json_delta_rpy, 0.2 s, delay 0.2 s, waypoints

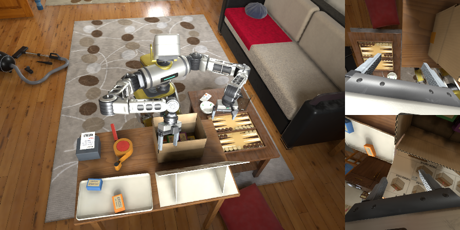R 485 -218 239, 41 -31 -86, -8 93 -37, 86. L 434 178 176, 0 0 -100, -51 -86 0, 109. Base. Camera 1025 -552 1215, -54 35 -76, 50 86 4

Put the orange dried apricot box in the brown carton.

{"right": {"position": {"x": 36.3, "y": -157.7, "z": -55.4}, "rotation": {"roll": 0.9, "pitch": 17.5, "yaw": 35.8}, "grip": 0.81}, "left": {"position": {"x": 0.0, "y": -0.1, "z": -0.2}}}
